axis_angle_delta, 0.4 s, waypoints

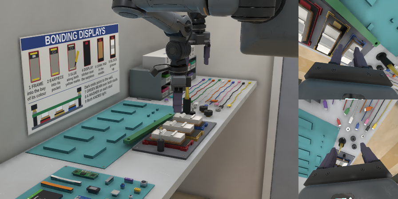R 352 -320 199, 0 0 -100, -81 -59 1, 74. L 336 -66 77, 1 -2 -100, 42 -91 2, 37. Base. Camera -133 1186 476, 40 -87 -27, -91 -42 0

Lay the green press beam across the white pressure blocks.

right position: 0.0 0.0 0.0; rotation: -0.34 0.93 0.18 0.1
left position: 5.4 5.9 -0.1; rotation: -0.03 0.04 1.00 45.4; gripper: 3.0
base: 0.0 0.0 0.0
